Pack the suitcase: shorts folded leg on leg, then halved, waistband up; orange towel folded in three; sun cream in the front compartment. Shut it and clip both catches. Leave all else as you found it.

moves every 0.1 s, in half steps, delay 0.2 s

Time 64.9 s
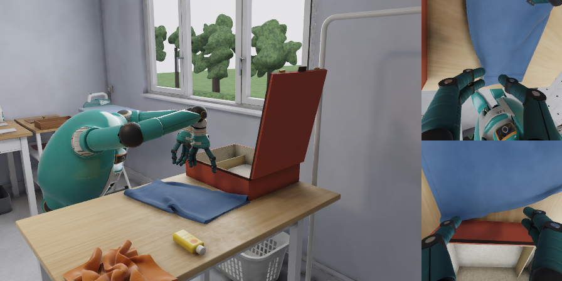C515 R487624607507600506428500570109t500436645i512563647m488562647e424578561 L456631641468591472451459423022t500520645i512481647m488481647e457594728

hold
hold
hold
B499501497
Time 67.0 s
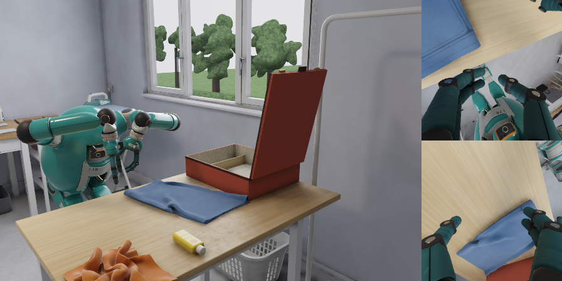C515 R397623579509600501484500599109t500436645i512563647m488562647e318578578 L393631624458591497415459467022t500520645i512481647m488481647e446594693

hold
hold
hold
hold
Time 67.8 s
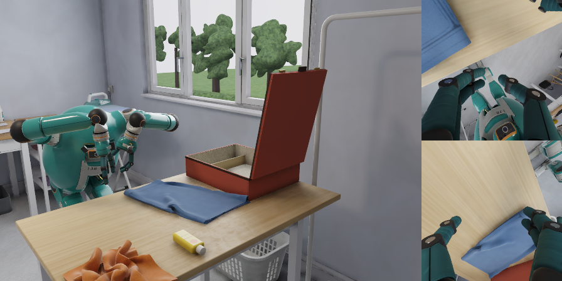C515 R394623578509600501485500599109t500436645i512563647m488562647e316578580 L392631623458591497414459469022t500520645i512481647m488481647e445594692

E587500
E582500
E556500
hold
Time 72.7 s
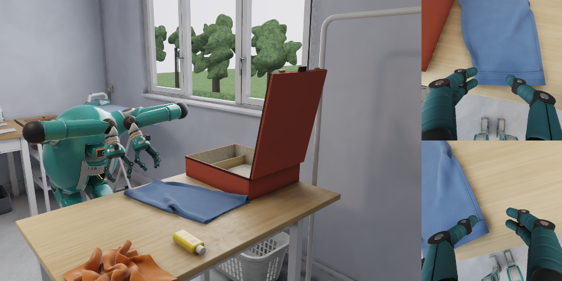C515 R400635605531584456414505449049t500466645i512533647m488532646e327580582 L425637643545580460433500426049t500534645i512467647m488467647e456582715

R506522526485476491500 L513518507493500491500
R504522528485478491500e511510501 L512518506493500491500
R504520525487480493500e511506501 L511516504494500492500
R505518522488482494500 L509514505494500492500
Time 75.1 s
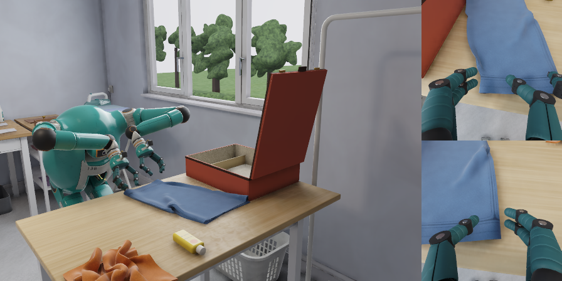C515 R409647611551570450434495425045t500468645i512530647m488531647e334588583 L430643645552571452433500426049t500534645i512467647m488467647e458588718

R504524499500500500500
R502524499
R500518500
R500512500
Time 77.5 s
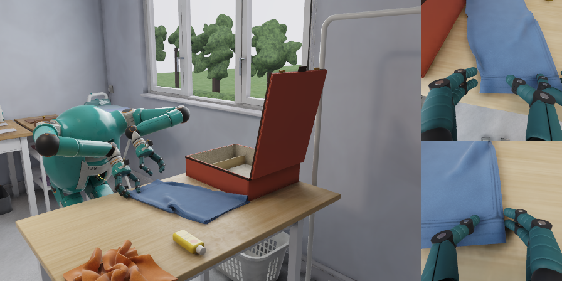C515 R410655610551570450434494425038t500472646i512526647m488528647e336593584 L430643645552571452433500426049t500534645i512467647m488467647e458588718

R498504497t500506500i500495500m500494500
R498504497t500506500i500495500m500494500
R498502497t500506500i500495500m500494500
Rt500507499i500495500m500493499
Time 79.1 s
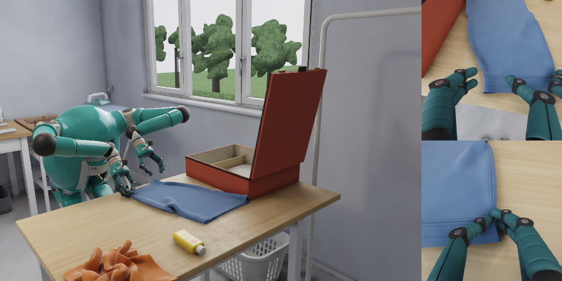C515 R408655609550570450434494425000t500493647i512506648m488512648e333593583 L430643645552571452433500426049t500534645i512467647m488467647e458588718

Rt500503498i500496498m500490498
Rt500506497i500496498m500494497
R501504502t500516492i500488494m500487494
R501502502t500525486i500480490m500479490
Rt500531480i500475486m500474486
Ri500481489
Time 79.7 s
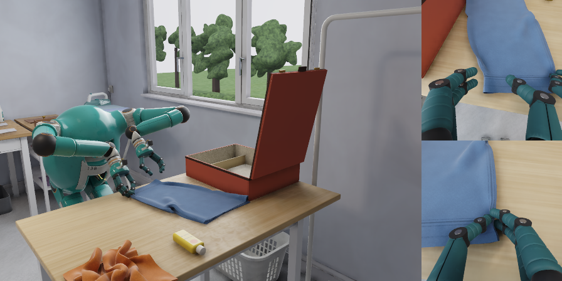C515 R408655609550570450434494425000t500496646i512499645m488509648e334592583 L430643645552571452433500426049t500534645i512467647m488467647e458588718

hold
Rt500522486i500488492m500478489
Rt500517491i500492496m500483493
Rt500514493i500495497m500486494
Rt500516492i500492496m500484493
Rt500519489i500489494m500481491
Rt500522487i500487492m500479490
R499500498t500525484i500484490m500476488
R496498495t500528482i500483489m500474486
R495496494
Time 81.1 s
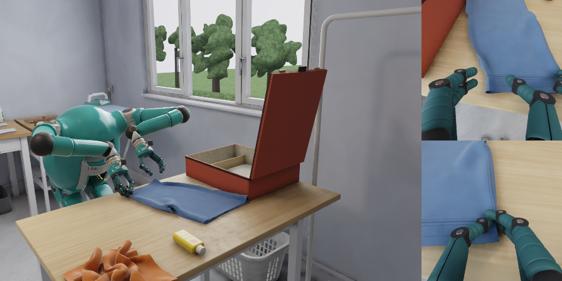C515 R406653607550570450434494425000t500496645i512497645m488509648e331592582 L430643645552571452433500426049t500534645i512467647m488467647e458588718

R493496495
hold
hold
hold
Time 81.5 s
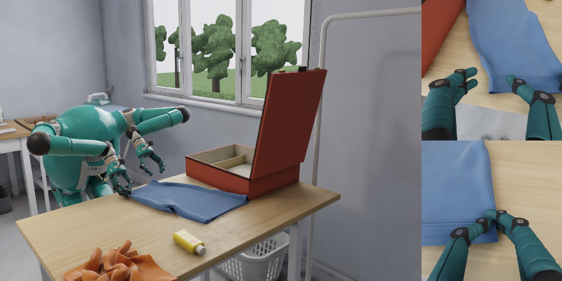C515 R405653606551570450434494425000t500496646i512498645m488509648e329591581 L430643645552571452433500426049t500534645i512467647m488467647e458588718

L501502494500504500500t500506500i500494500m500494500
L503506488503508500500
L504510482506512501500t500505500
L504512479506516501500
L504514479504516499500
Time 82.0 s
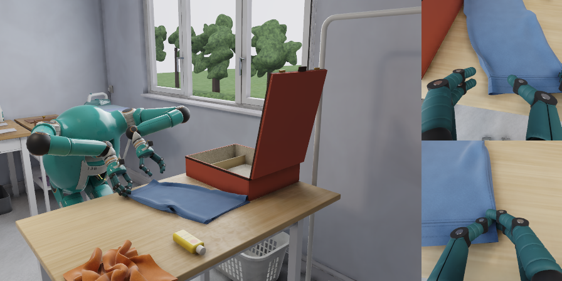C515 R405653606551570450434494425000t500496646i512498645m488509648e329591581 L430644643550572451429501430060t500539645i512462647m488462647e458588718

L502516483504516499500
L500518487506516501500
L501518492506512501500
L501520494503506500500
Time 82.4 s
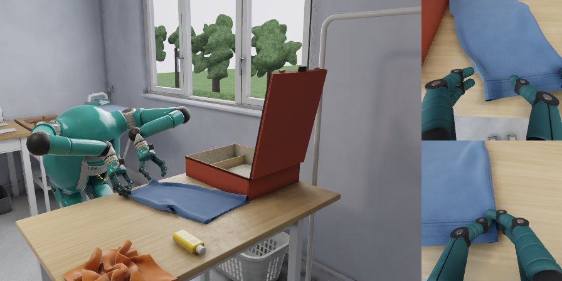C515 R405653606550570450434494425000t500496646i512498645m488509648e329591581 L431648639544573449422504438061t500540645i512461647m488462647e459589719

L499522496e499510496
L498522497e499510493
L498520497e501508494
L499516498
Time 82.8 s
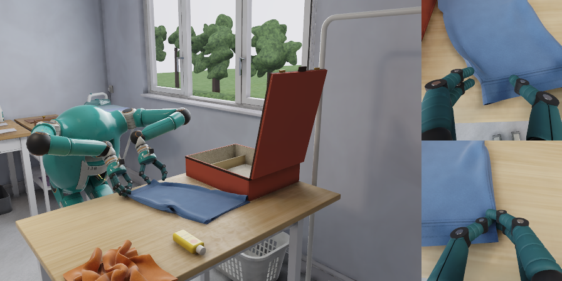C515 R405653606551570450434494425000t500496646i512498645m488509648e329591581 L431652638542574448419505441061t500540645i512461647m488462647e459591719

L502508499
hold
hold
hold
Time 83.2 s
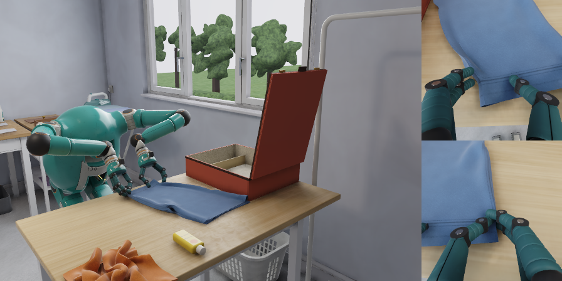C515 R405653606551570450434494425000t500496646i512498645m488509648e329591581 L431655638542574448419505441061t500540645i512461647m488462647e459593718

L500500500
L500502500
L500504500
L500506500t500501501
L500506500
L500506500
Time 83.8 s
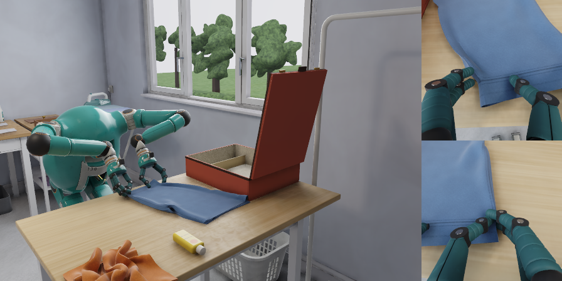C515 R405653606551570450434494425000t500496646i512498645m488509648e329591581 L431656638542574448419505441061t500540645i512461647m488462647e459593718

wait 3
Lt500501500
L500506500
hold
Lm500499500
hold
Lt500501500
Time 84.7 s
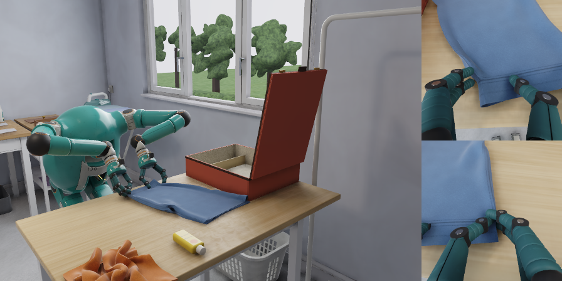C515 R405653606551570450434494425000t500496646i512498645m488509648e329591581 L431656638542574448419504441061t500540646i512462647m488461647e459594718

L499504498t500495500i500505500m500505500
hold
L496504498t500495500i500505500
Rt500515492i500492496m500485493 L496504498t500495500i500505500m500505500
Rt500518490i500490495m500482492 L498504497t500495500i500506500m500505500
Rt500521488i500488493m500480490 L498504497t500495500i500506500m500505500
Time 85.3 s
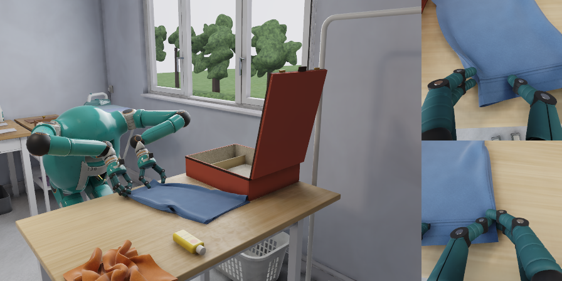C515 R405653606551570450434494425000t500496646i512498645m488509648e329591581 L430656637542574448419504441052t500535646i512467647m488465647e459594717

Rt500523486i500486492m500478489 L496504498t500494500i500506500m500505500
Rt500525484i500484491m500476488 L496504498i500506500m500505500
Rt500527482i500483489m500474486 L498504497t500494500i500506500m500505500
L498504497t500494500i500506500m500505500
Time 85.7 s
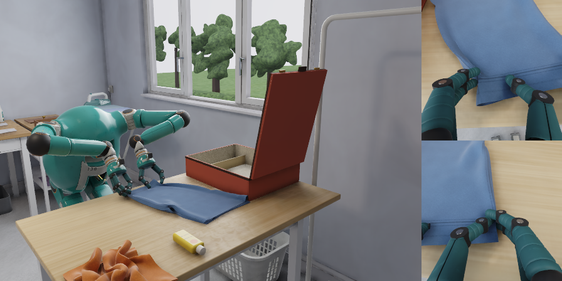C515 R405653606551570450434494425000t500496645i512496645m488509648e329591581 L429656636542574448419505441043t500531646i512475647m488468647e458594716

L496504498t500494500i500506500m500505500
Ri500484490 L496504498t500493500i500506500m500506500
L496504498t500493499i500506499
L498504497t500492499i500506499m500506499
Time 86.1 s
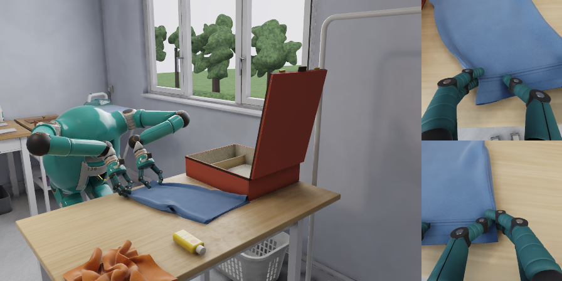C515 R405653606551570450434494425000t500497645i512496644m488509648e329591581 L428656636542574448419505441035t500527646i512481647m488470647e458594715

L498504497t500492499i500506500m500506500
L496504498t500498499m500506499
L496504498i500505500m500506499
L496504498i500506500m500507499
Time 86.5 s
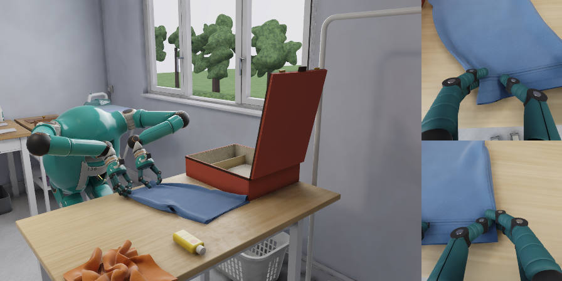C515 R405653606551570450434494425000t500497645i512496644m488509648e329591581 L428656635542574448419505441026t500524646i512488647m488472647e457594714

L495504497i500506500
Rt500522487i500488493m500479490 L495504497i500505500
Rt500517491i500492496m500483493 L495504497i500506500m500506500
Rt500514493i500495497m500486494 L493504498i500506500
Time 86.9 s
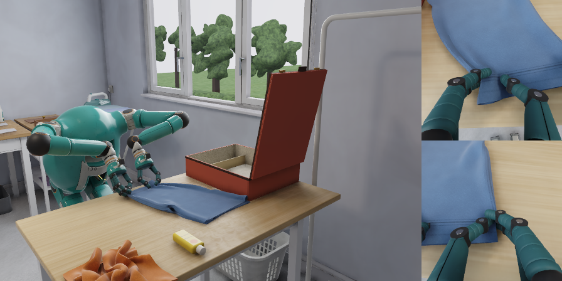C515 R405653606550570450434494425000t500496645i512496645m488509648e329591581 L427656635543574448419505441022t500523645i512494647m488474647e457594713

L493504498i500506499
Rt500514493 L495504497m500508499
Li500502500
L496502498m500508499
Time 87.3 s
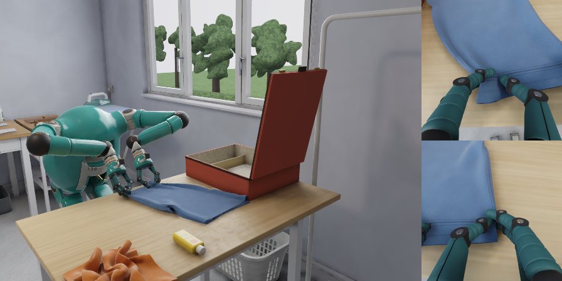C515 R405653606550570450434494425000t500496646i512498645m488509648e329591581 L427656634543574448419505441018t500523645i512500646m488475648e457594712

L497502500m500508499
L497504500
Lm500507499
Lm500507499
Lm500508499
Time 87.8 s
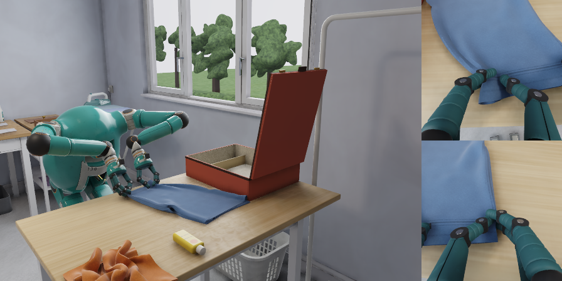C515 R405653606550570450434494425000t500496646i512498645m488509648e329591581 L427656634543574448419505441016t500523645i512500647m488479648e457594712

hold
Lm500508499
Lm500509499
L497502500
Lm500509498
Lm500510498
hold
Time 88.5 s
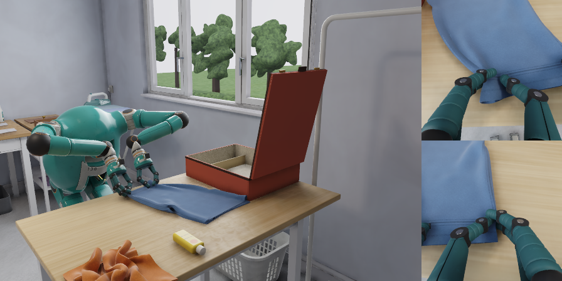C515 R405653606550570450434494425000t500496646i512498645m488509648e329591581 L427655635543574448419505441014t500523645i512500647m488483648e457594712

Lm500509498
Lm500509498
Lm500509498
Lm500508499
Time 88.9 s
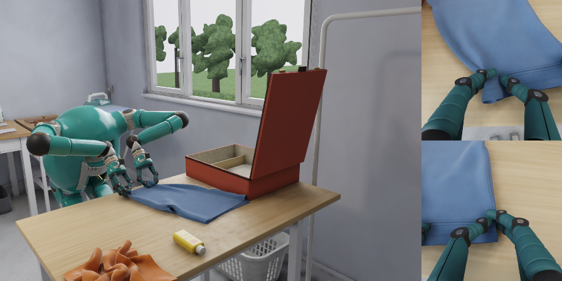C515 R405653606550570450434494425000t500496646i512498645m488509648e329591581 L427655634542574448419505441012t500523645i512501647m488487648e457594712

Lm500508499
Lm500509498
Lm500510498
Lt500496499i500503499m500508497
Lt500484494i500511494m500516492
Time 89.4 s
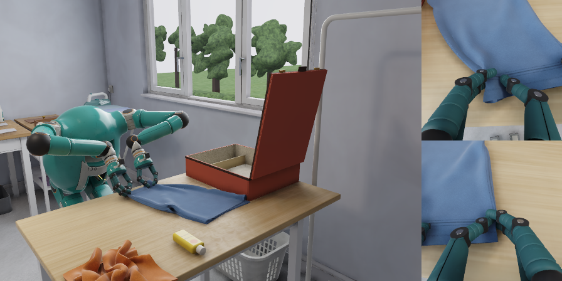C515 R405653606550570450434494425000t500496646i512498645m488509648e329591581 L427655635543574448419505441010t500523645i512501647m488492649e457594713

Lt500475489i500517489m500523487
Lt500476488i500516489m500523487
hold
Lt500482491i500510493
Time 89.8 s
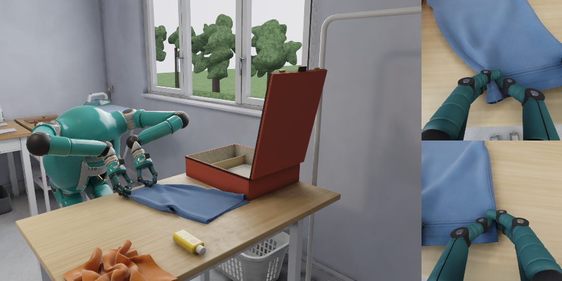C515 R405653606550570450434494425000t500496646i512498645m488509648e329591581 L426656634542574448419505441000t500512642i512510641m488496646e457594712

hold
R500498500 L499498498
R500494500 L499494498m500522488
R502488499 L500486497
R502484499 L503480498t500484493i500509495m500520490
R503482498 L505476496t500490496i500504498m500515493
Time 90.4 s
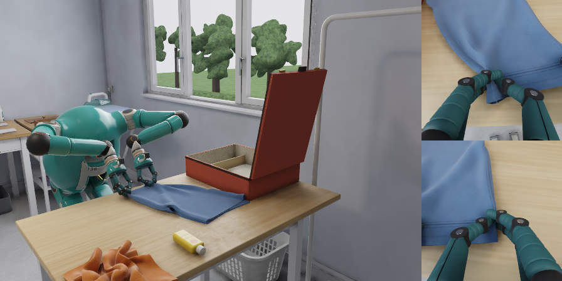C515 R406651605551570450434494425000t500496646i512498645m488509648e329591581 L427654634542574448419505441000t500512642i512510641m488497646e457593712

R506482498 L505474496t500496499i500500501m500511495
R506482498501500502500 L506476495
R506480495504500502500 L508476494500500503500t500495498i500501499
R508480494 L508478494t500494498
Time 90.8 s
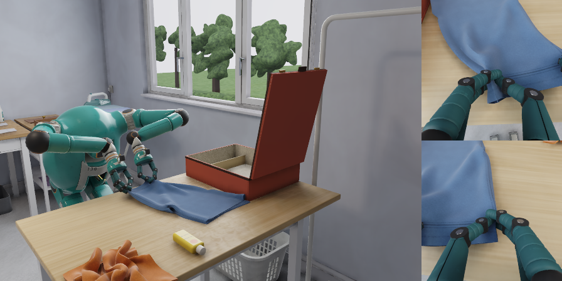C515 R407647605550571451434494425000t500496646i512498645m488509648e328588581 L428649633542575448419505441000t500513643i512508643m488497647e457590713

R508480494503500500500e498482501 L508478494500500503500
R509480493504500502500 L509478493501498504500
R510480490 L511478491
R510482490504500502500 L511480491500500503500
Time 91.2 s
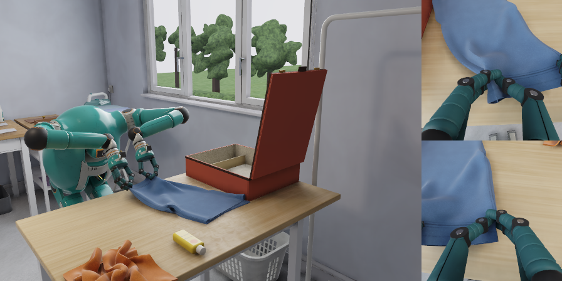C515 R409643603549573453434496425000t500496646i512498645m488509648e327585581 L430644631540576449419503441000t500513643i512508643m488497647e457587715

R511482491 L509482493500500503500
R509486493501500502500 L508486494
R506490495 L506492495
R505494496 L505494496501500502500
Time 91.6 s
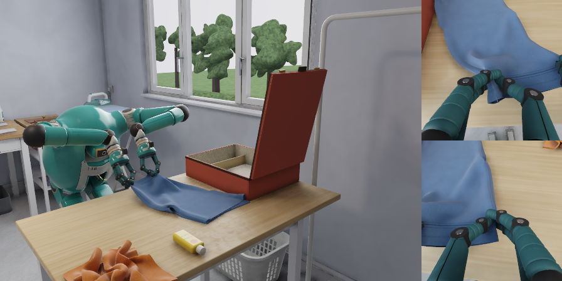C515 R411639602548574454434496425000t500496646i512498645m488509648e327583581 L432640630539576449420502441000t500513643i512508643m488497647e457586716

R502498499
hold
hold
hold
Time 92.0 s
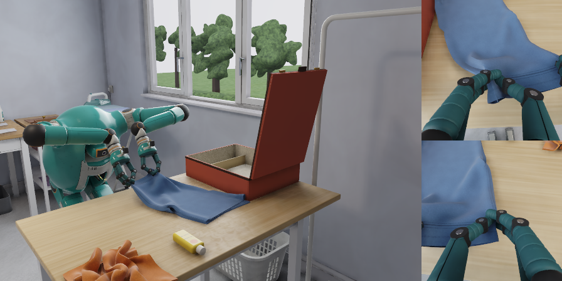C515 R411639601549574454434496425000t500496646i512498645m488509648e327582581 L432640630539577449419501441000t500513643i512508643m488497647e457585716

R503494498504500502500 L503494498501498502500
R506486495507500505500 L509486495504498505500
R510478490508500507500 L512478493508498507500e494480499
R511474488509500508500e500490503 L515474490509496508500e495476497
R513472487510500510500e501482504 L517472489510496510500
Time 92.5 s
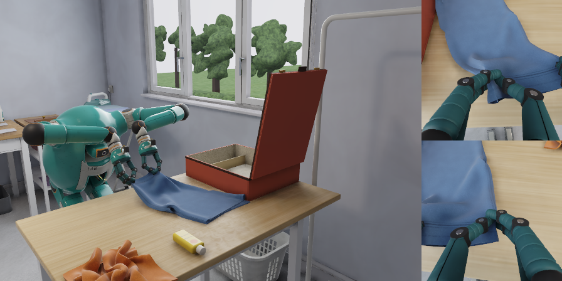C515 R413635600546578458434498425000t500496646i512498645m488509648e326581582 L434636628537580453420501439000t500513643i512508643m488497647e457583716

R513474487512500511500 L518472491512496511500
R516470488510500510500 L520468489510496510500
R514472489510502510500 L518470488510496510500
R513470487510502510500 L517472489512496508500
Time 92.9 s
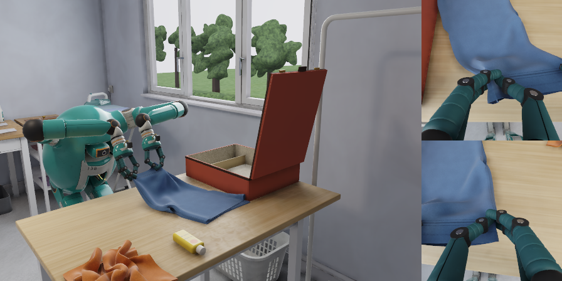C515 R415629597539585464434499425000t500496646i512498645m488509648e327577583 L438630626532586461422500437000t500513643i512508643m488497647e456579715

R513472487510500510500 L518472491512496508500
R511476488509500508500 L517474492509498508500
R510478490508500507500 L515478493508498507500
R509482493505500506500 L511482494507498505500
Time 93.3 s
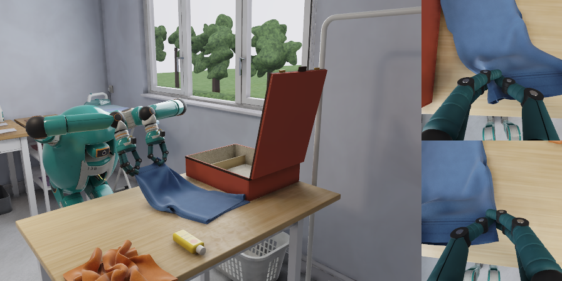C515 R418624595533590471434500425000t500496646i512498645m488509648e330575584 L442625624526591469424500435000t500514643i512509642m488497647e454576713

R505488493504500505500t500515492i500492496m500485493 L506486495
Ri500493496 L504494499501498502500t500492497i500502499m500512494
Rt500514493m500486494 Lt500494498i500501500m500511495
Rt500517491i500491495m500484492 Lt500491496i500503498m500513493
